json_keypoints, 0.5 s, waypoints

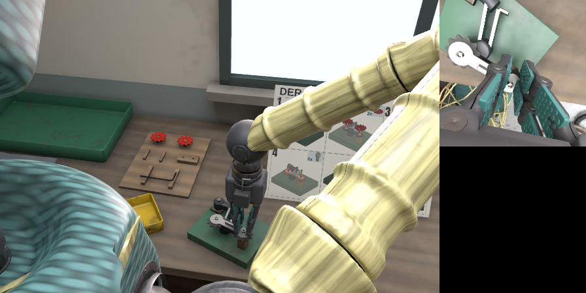R 552 -191 95, -1 0 -100, -13 -99 0, 15. Camera -182 -251 897, 77 12 -62, 15 -99 -1
{"arm": {"points": [552.6, -191.5, 215.1, 554.2, -174.2, 95.1, 549.7, -208.5, 95.1]}}

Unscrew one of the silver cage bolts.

{"arm": {"points": [543.3, -202.0, 214.9, 559.0, -194.5, 94.9, 527.8, -209.5, 94.9]}}
